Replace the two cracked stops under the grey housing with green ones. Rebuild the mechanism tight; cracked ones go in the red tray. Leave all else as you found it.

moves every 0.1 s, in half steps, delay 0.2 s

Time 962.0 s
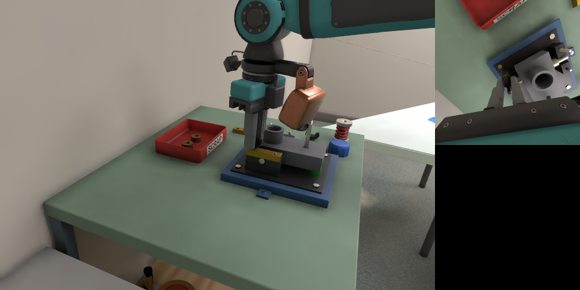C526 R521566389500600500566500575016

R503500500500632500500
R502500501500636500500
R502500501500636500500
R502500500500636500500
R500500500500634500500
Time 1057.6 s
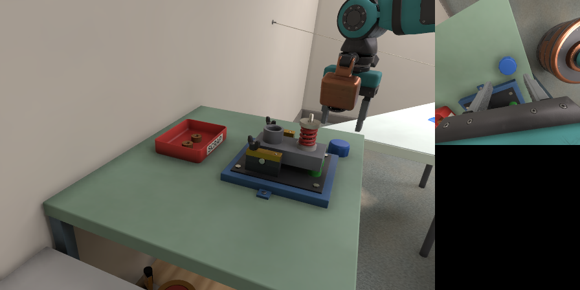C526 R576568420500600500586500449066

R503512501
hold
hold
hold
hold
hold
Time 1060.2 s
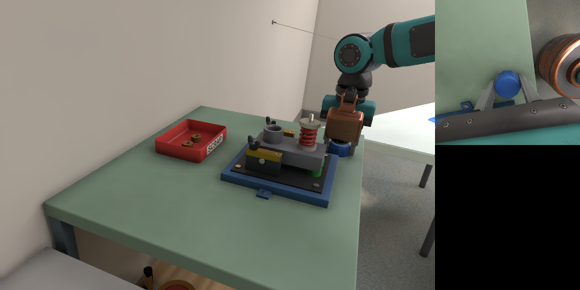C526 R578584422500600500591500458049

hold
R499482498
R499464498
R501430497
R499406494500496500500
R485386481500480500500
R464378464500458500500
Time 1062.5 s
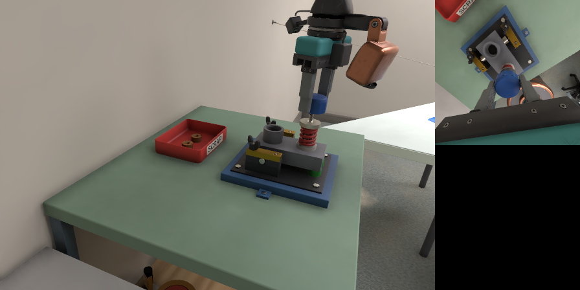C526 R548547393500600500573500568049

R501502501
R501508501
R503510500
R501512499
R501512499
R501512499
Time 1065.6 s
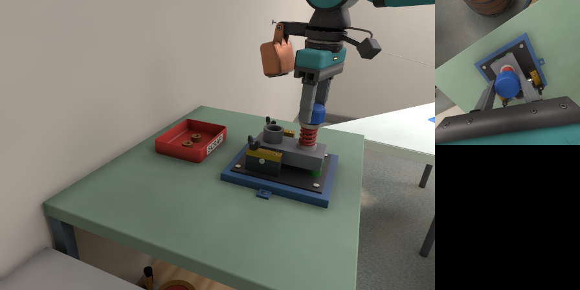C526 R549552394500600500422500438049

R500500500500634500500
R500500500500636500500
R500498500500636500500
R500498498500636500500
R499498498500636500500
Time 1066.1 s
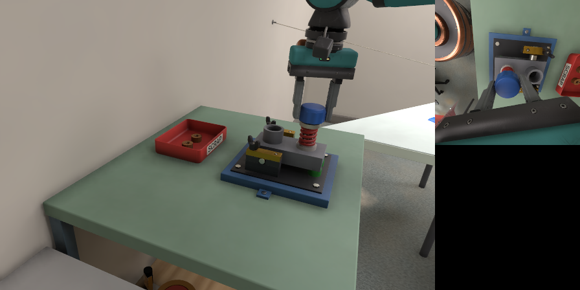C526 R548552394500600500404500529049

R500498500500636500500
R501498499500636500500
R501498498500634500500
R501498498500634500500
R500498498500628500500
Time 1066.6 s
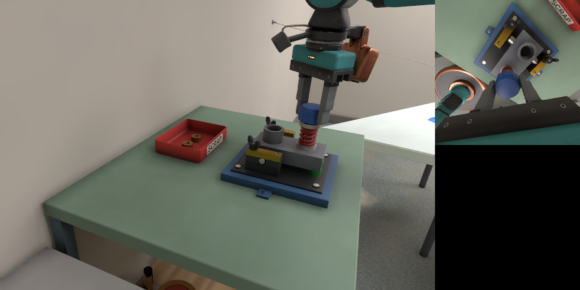C526 R548552394500600500462500593049

R500498498500592500500
hold
hold
hold
hold
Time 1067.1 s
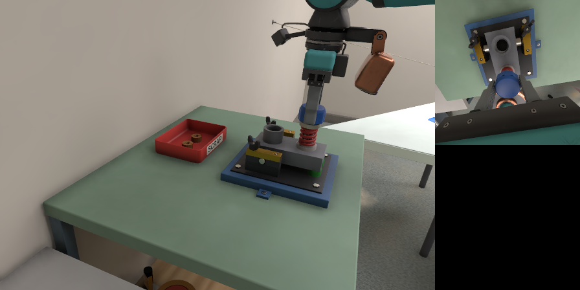C526 R548552394500600500540500592049

R502498499500500500510
hold
R502498499
hold
R502498499500492500500
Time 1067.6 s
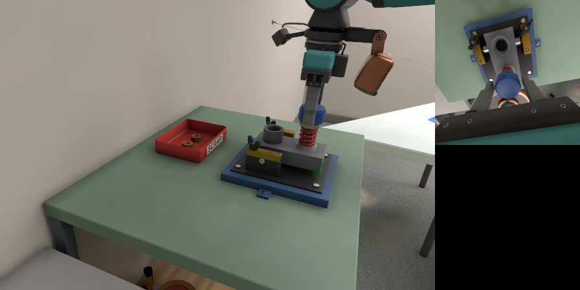C526 R548552394500600500540500592059

R502498499500452500500
R502498499500408500500
R501498497500372500500
R502498498500360502500
R500498498500356502500
R502498500500356500500
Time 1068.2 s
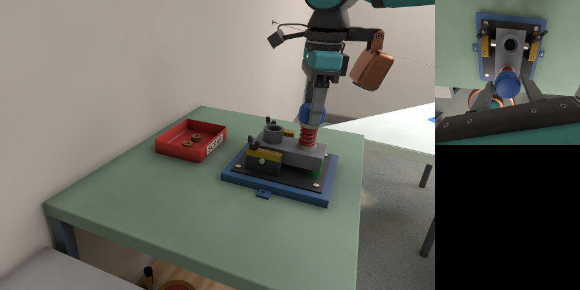C526 R548552394500600500500500600059

R502498501502356501500
R501498498502356501500
R503496497501356501500
R502496499500356500500
R502498499500358500500
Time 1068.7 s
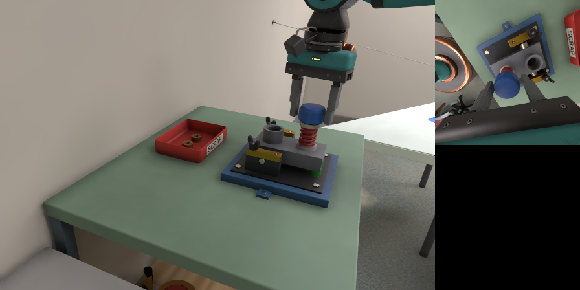C526 R548553394500600500413500550059

R502498500500358500500
R502498498500356500500
R503496499500356500500
R501498498500356500500
R501498499499356501500
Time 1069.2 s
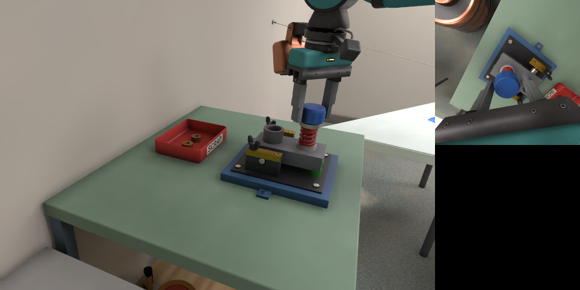C526 R548552394500600500413500450059

R502498499498356501500
R502498499498356501500
R502498500500356500500
R502498500500356500500
R502496498500356502500
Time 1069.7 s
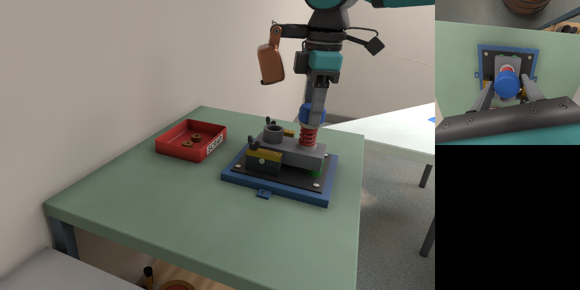C526 R548552394500600500500500400059

R503496499499358502500
R501498498500358500500
R501498499500356500500
R500498500500356500500
R502498499500356500500
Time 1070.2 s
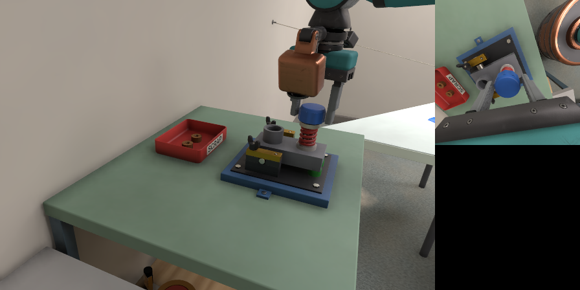C526 R548552394500600500586500450059

R502498500500356500500
R502498498500364500500
R503498499500402500500
hold
hold
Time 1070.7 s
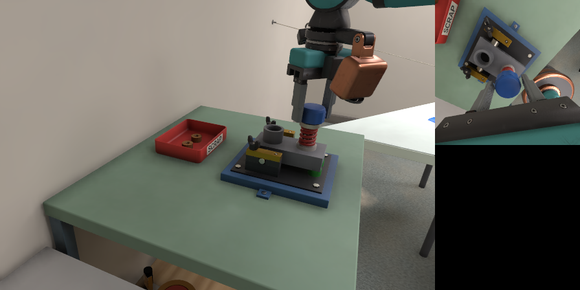C526 R548552394500600500587500549059

R500498500501498499477
hold
hold
hold
hold
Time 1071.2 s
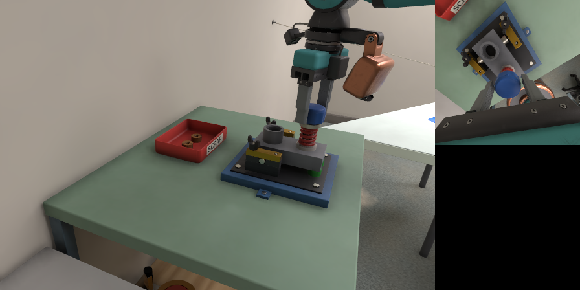C526 R548552394500600500574500568059

hold
hold
hold
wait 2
R501496499499546501500
R501496499499594501500
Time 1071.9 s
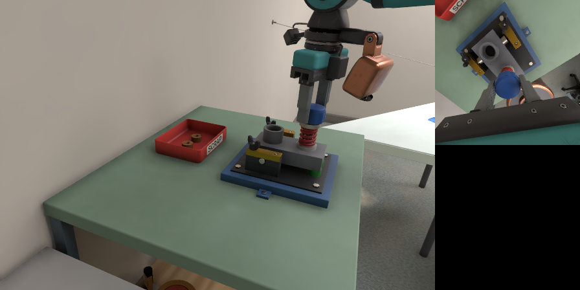C526 R548552394501600500574499568048

R501496498499632502500
R502496497500642500500
R501496496500642500500
R501496496500644502500
R500496496500644502500
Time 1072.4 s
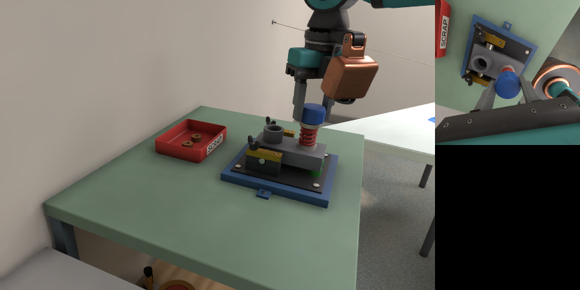C526 R548553394501600500599499512048

R499496498501644502500
R499496498501644502500
R499496498501644502500
R500496497502644501500
R499496497502644501500
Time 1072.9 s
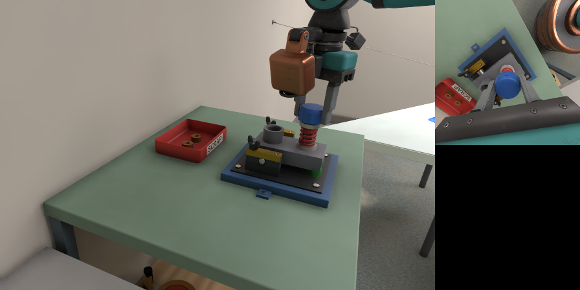C526 R549553394500600499561499420048

R499496498500644500500
R498496498500644500500
R498496498502644500500
R497496499502644499500
R499496498500644500500
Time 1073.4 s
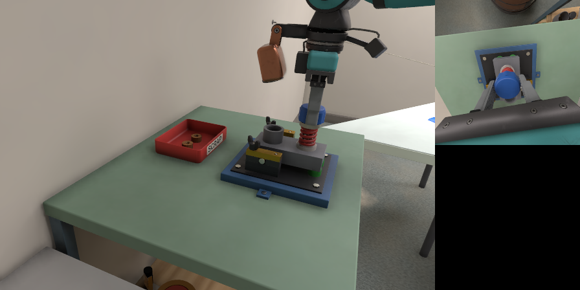C526 R549553394500600499461499408048

R500496500500644500500
R500496500500642500500
R500496500500642500500
R500496500500644500500
R500496500500644500500
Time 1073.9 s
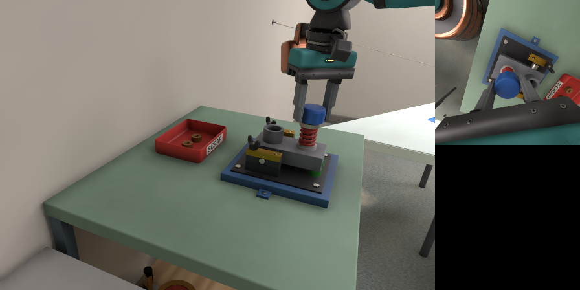C526 R548553393499600500400499498048

R500496500500644500500
R500496500500644500500
R500496500500644500500
R501496498500644500500
R503496499498644499500
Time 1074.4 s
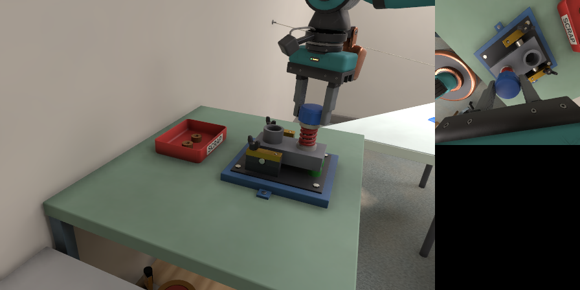C526 R548553394500600501448499585048

R502496499498636500500
R502496498498598500500
hold
hold
hold
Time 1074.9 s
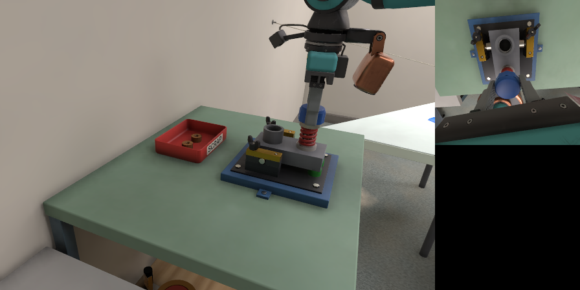C526 R548553394500600500537499593048

hold
R501496497498500501510
hold
hold
R502498499500500500500
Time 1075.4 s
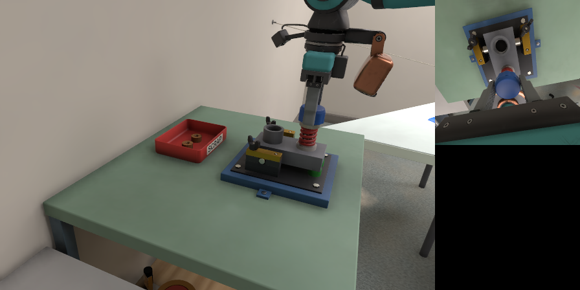C526 R548553394500600500540500592058

R502500499500492500500
R502498499500454500500
R502498499500408500500
R502498499500372500500
R502498500500360500500
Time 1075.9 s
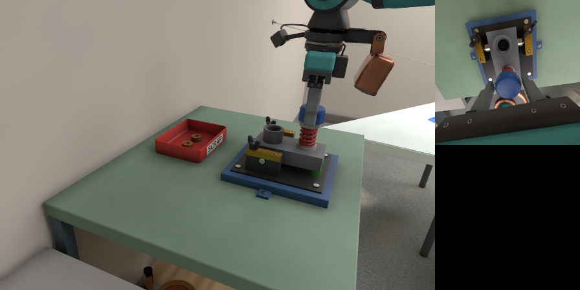C526 R548553394500600500528500596058

R502498500500356500500
R502498498500356502500
R501498498499356502500
R501496498502356501500
R501496499501356501500
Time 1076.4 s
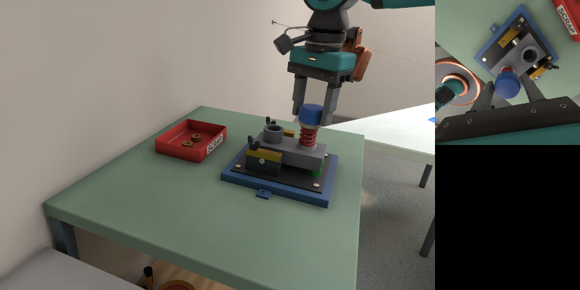C526 R548553394500600499426500567058

R502498499501356502500
R502498499500356500500
R502498500500356500500
R502498498500356500500
R503498499500358500500
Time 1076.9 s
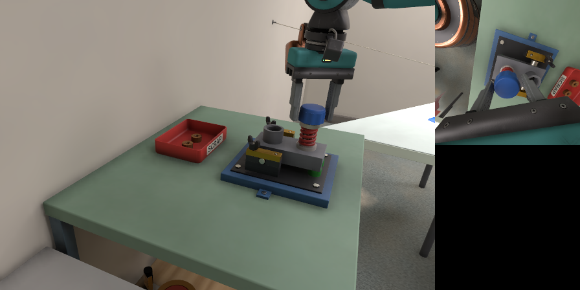C526 R548553394500600500402500479058

R503498499500358500500
R501498499500358500500
R502498499498356501500
R502496499499356503500
R502496500500356502500
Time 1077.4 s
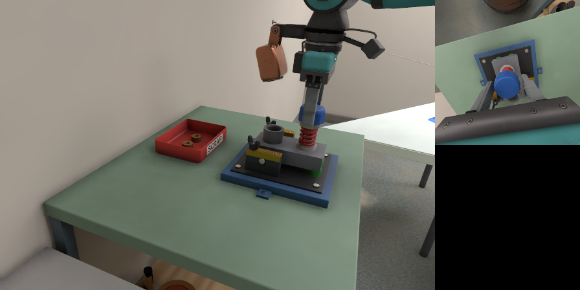C526 R548553394501600500469500405058

R502496500500356500500
R502498498500356500500
R503498499500356500500
R501498498500356500500
R501498499500356500500
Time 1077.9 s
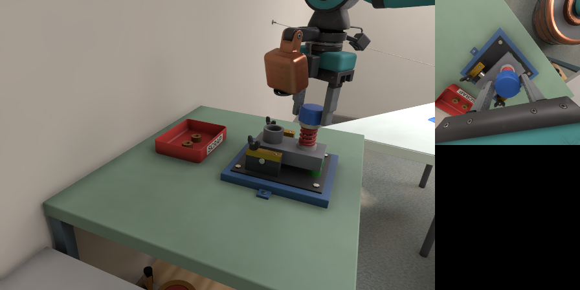C526 R548553394500600500574500433058

R500498500500356500500
R502498499500356500500
R502498500500356500500
R502498498500364498500
R500498500501404498500
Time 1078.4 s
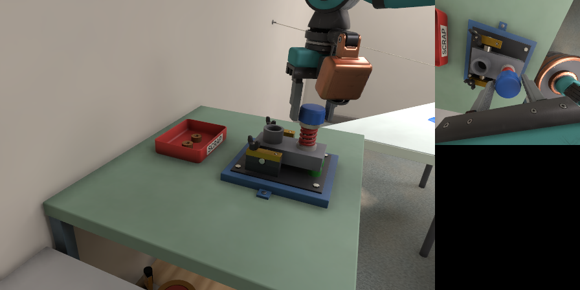C526 R548553394500600500595500531058

R501498498500448500500
R501498498500484500500
R503498500500498500477
hold
hold
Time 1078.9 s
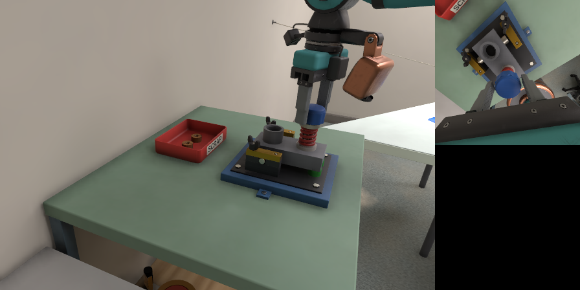C526 R548553394500600500573500568058

hold
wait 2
R501498499500546500500
R501498499500592500500
R501498498500632500500
R501498498500642500500
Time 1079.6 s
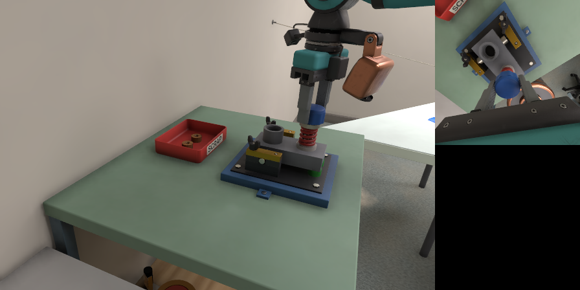C526 R548553394500600500576500564047

R501498498500644500500
R500498498500644500500
R500498498500644500500
R499498498500644500500
R499498498500644500500
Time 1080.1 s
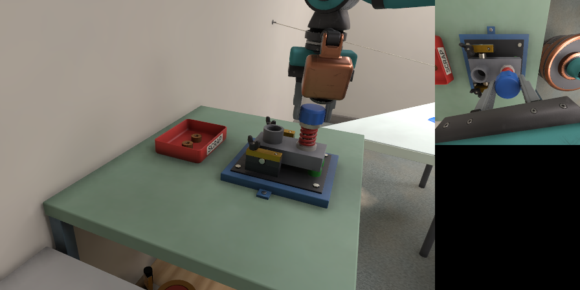C526 R549553394500600500596500471047

R500498497500644500500
R500498497500644500500
R499498497500642500500
R499498498500642500500
R500498498500644500500
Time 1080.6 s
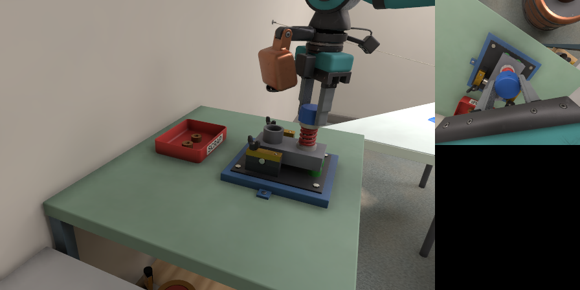C526 R549553394500600500523500403047

R500498498500644500500
R499498498500644500500
R499498498500644500500
R499498499500644500500
R500498500500644500500
